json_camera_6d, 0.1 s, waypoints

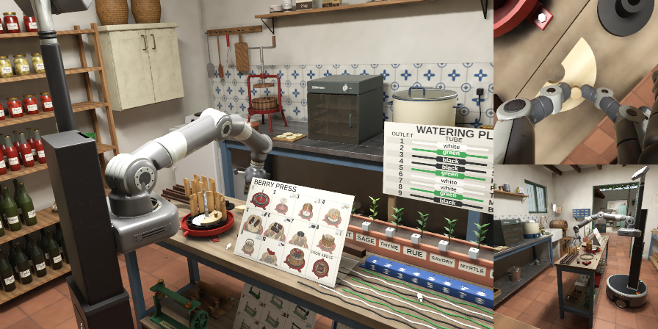R 19 174 1939, -15 94 32, 7 -31 95, 10, tips 0 -18 175, 30 108 170, 0 16 177, -30 107 171. Base. Camera 799, -8 -95 -30
{"arm": {"position": [0.019, 0.174, 1.939], "rotation": [-0.986, -0.168, 0.015, 0.067, -0.309, 0.949], "gripper": 0.010, "thumb": [0.000, -0.018, 0.175], "index": [0.030, 0.108, 0.170], "middle": [0.000, 0.016, 0.177], "ring": [-0.030, 0.107, 0.171]}, "base": [0.000, 0.000, 0.000]}

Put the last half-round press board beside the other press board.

{"arm": {"position": [-0.003, 0.100, 1.906], "rotation": [-0.986, -0.131, -0.108, -0.066, -0.294, 0.953], "gripper": 0.000, "thumb": [0.000, 0.006, 0.164], "index": [0.030, 0.099, 0.175], "middle": [0.000, -0.021, 0.157], "ring": [-0.030, 0.108, 0.169]}, "base": [0.000, 0.000, 0.000]}
